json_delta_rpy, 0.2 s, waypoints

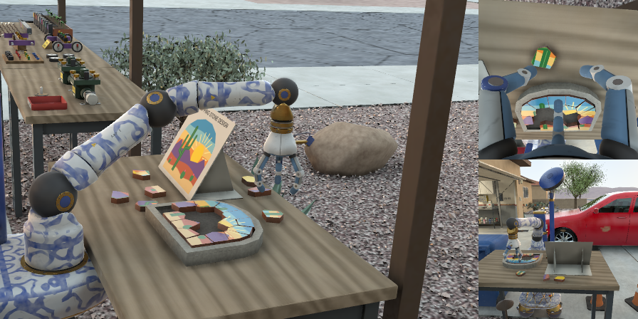R 637 -45 113, 0 -2 -100, -47 -88 2, 77, tips 0 -46 146, 40 23 146, -40 23 146. Base. Camera -183 -1535 709, 41 86 -30, 91 -41 6

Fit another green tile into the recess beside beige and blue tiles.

{"arm": {"position": {"x": 12.1, "y": 22.7, "z": -17.3}, "rotation": {"roll": 0.7, "pitch": 0.1, "yaw": -3.0}, "thumb": {"thumb_x": 0.0, "thumb_y": -0.2, "thumb_z": 0.0}, "index": {"index_x": 0.0, "index_y": 0.5, "index_z": -0.3}, "middle": {"middle_x": -0.3, "middle_y": 0.2, "middle_z": 0.0}}, "base": {"forward": 0.0, "left": 0.1, "turn_left": 0.0}}
